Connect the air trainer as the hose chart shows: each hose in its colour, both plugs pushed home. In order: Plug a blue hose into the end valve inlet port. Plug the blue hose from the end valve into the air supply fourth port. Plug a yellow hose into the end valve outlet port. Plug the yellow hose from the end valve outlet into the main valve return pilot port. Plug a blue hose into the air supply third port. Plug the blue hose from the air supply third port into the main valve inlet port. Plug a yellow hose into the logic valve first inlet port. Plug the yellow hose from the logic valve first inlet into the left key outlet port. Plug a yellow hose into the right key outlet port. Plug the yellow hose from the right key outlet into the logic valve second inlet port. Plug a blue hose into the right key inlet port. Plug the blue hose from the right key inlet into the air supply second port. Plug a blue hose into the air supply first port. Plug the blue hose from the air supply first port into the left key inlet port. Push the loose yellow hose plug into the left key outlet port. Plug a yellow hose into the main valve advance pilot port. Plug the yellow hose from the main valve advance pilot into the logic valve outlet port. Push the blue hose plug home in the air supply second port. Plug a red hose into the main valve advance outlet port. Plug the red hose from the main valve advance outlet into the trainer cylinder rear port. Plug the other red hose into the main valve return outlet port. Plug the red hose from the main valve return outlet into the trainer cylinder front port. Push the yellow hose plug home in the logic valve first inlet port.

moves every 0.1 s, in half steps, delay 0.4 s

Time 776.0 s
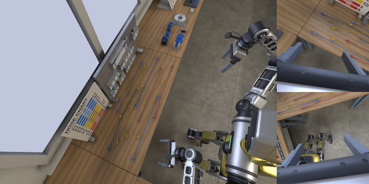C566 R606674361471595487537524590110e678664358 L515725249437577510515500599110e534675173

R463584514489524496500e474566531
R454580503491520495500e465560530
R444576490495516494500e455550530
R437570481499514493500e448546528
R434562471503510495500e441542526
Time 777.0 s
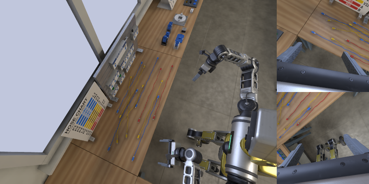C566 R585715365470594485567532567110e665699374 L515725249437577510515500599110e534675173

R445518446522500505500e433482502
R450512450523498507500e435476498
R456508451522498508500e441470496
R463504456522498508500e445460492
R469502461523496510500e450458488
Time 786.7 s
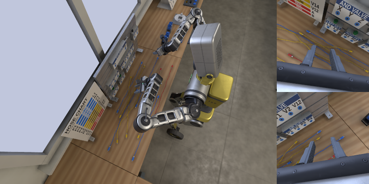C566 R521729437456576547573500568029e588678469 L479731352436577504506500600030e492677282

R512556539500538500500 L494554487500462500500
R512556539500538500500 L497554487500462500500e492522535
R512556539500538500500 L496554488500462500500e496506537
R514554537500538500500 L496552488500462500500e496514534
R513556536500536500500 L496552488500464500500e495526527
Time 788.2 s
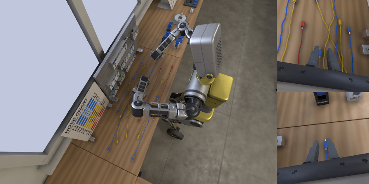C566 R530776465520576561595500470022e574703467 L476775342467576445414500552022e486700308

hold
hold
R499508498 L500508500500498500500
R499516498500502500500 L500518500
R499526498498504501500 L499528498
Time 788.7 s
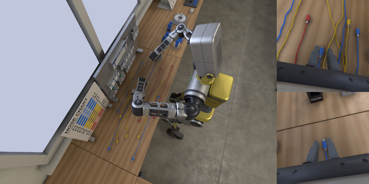C566 R531780465525577559592500461022e572705465 L477780342474576441409500541022e486704311

R499534498498504501500 L499532498502500499500
R499530498 L500530500
R499522498 L500522500
R500510500 L500510500
L500508500500500500500
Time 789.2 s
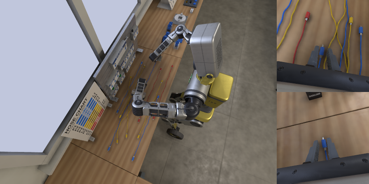C566 R531785465526577558591500459022e571707465 L476785341474576441408500540022e486707311

hold
R500502500500500500478 L500508500502500499478
hold
hold
hold
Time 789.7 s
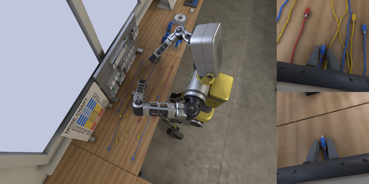C566 R531788464526577558591500459022e570710464 L476788341474576441408500540022e487709312

hold
hold
hold
R498490497500498500500 L504496502
R495476497500494500500 L505484509500504497500
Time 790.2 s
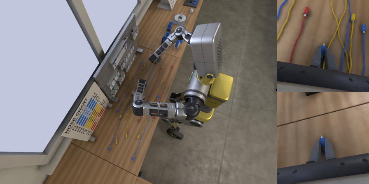C566 R531788464526577558591500459011e570710464 L476788342474577441408499540011e487709312

R491460495500484500500 L505472519506510501500
R488450494500474500500 L503466530508514504500
R483444495500466500500 L504468540511518504500
R480444498500464500500 L504472548511522504500
R479442499500464500500 L504478553512524506500
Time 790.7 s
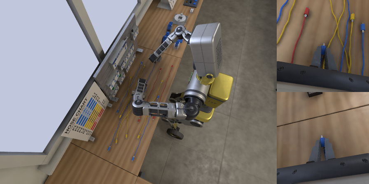C566 R530785464524577559593500462011e571709464 L477786343473577442409500542011e487708312

R477442500500462500500 L506482559514524504500
R477442500500462500500 L505486565514524504500
R476444501500462500500 L505492568515526506500
R474444500500462500500 L504494570516528508500
R474444503500462500500 L505496575518528506500
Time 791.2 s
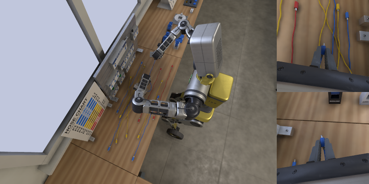C566 R525769463503577564600500494011e575699467 L478778356460581458419490558011e487703315

R474444503500462500500 L507498581517530505500
R473446501500464500500 L507498583518532506500
R471448502501466502500 L508496585519534508500
R471450502501466502500 L510498587518534506500
R474454503500468500500 L510498587518532506500
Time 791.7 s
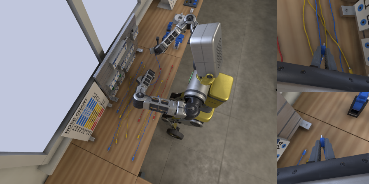C566 R519755463482577561596500527011e583690470 L479776373448583479435478573011e488701321

R474458503500470500500 L510496587519532508500
R473462501500472500500 L511496588519534508500
R473464501500472500500e518486501 L512496587518534506500
R474464503500474500500e518486501 L511496585519532505500
R476466501500474500500e513492500 L511496585521532507500
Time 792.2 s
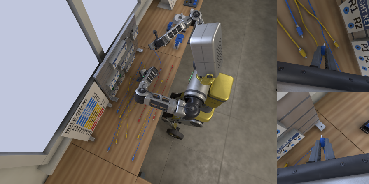C566 R511741463463577553582500557011e592685472 L481775397441580510461462584011e491702329

R476468501500476500500e511494501 L512494587519534508500
R476470501500476503500e507494499 L514494586519534508500
R474472500498476501500e504496499 L514496586518534506500
R476472501500478500500 L513496584518532506500
R476474501500480500500 L512494577518530506500
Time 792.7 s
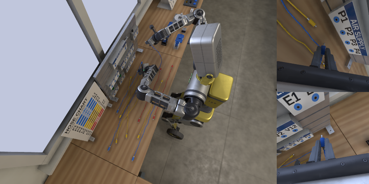C566 R503730464450577540562500578011e596682472 L485774423445571544494444582011e494705336

R480478500500482500500 L510494568517528505500
R486486498500486500500 L508496549512520503500
R493492501500492500500 L505498529507512502500
R496496501 L503500513
hold
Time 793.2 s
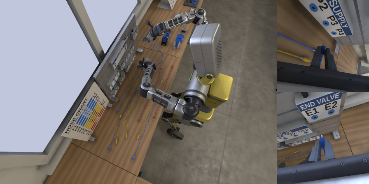C566 R497722464442577528545501589011e597681472 L488772446458558570522432570012e498710342

hold
hold
R487502506 L482500506500502500500
R470502511502500499500 L466502512
R463502514 L461502515500502500500
R464500516 L466500514
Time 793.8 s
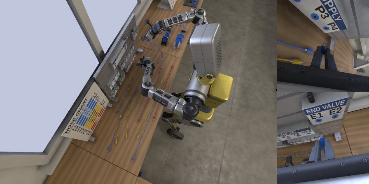C566 R495721464441577525540501592011e596681472 L489772452463554575528429565012e500712345

R473500514 L471500512e511494514
R477500510 L476500509e510492513
R481500508 L482500509
R483500508 L483498508
R483500508 L482500506
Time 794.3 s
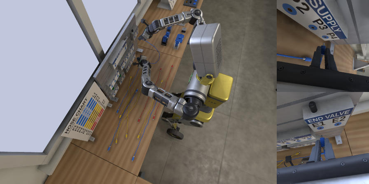C566 R488721467442577526540500592011e590681470 L482772455464554576529429564012e502712347

R481500508 L476500509
R477500510 L470498511e510510510
R476502511 L469498512501498502500e511514507
R476502511 L467496510
R485500507 L471496508
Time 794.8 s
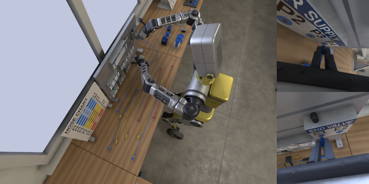C566 R484721469442577526540500591011e586681469 L478772456465555576529429565012e505711350

R494500502 L481496502
R503500498 L489496499
R504500499 L490494497
R503500498
hold
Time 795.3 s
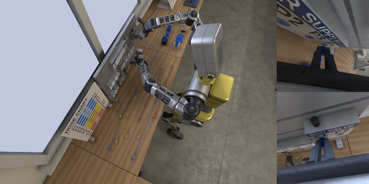C566 R482721470443578526541500591011e584681468 L477773457467556576528429565012e506712351

hold
R500500500 L496494495
R497500500 L505496491
L522496486
L535498480
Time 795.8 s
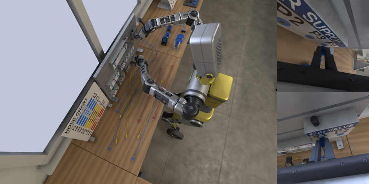C566 R482721470441577526540500591011e585681469 L477773457466555576529429564012e504713350

L544500481
L542500482
L533502487
L521500491
hold
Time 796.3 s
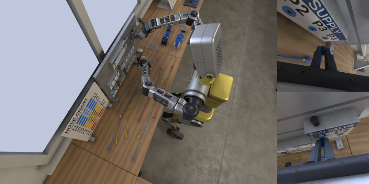C566 R482721470442577526540500591011e585681468 L483772454464554576529429564012e502714346

L502500499
hold
hold
L483504508497508492500
L467504516492514486500
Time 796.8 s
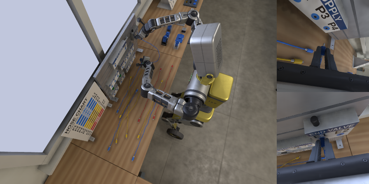C566 R482721470442577526541500591011e585681468 L489772451464554576529429564011e500714343

L461500518495510491500e514462527
L465496517e516480523
L471498512e514492517
L476498509e510498513
L481500508e510502513
L483502508e510506510
